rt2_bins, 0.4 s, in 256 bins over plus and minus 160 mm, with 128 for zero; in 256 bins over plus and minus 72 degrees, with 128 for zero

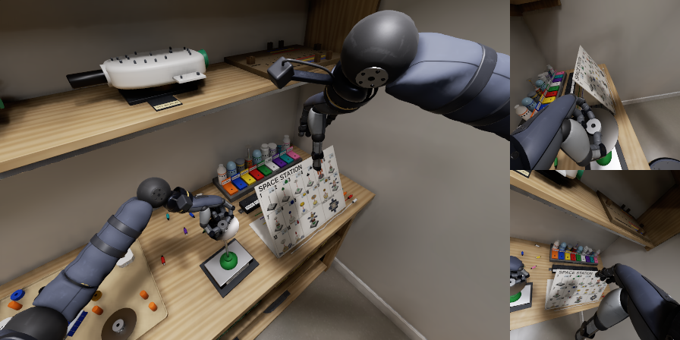R 493 -129 528, 0 0 -100, 100 0 0, 96, tips 15 -12 123, 21 106 124, 4 106 125, -13 107 122, -28 104 102. L 496 75 244, -30 -35 -89, -74 67 -1, 14, tips 18 -27 107, 18 -66 108, 6 -44 66, -10 -42 59, -21 -41 53. Base. Head -2 41. Camera 135 -3 775, 76 -3 -65, -3 -100 0

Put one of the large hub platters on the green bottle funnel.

0 128 128 128 128 128 128 0 128 128 128 128 128 128 128 128 128 128 128 128 128 128 128 128 128 110 128 128 128 227 128 128 128 128 128 128 128 128 128 128 128 128 128 128 128 128 128 128 128 128
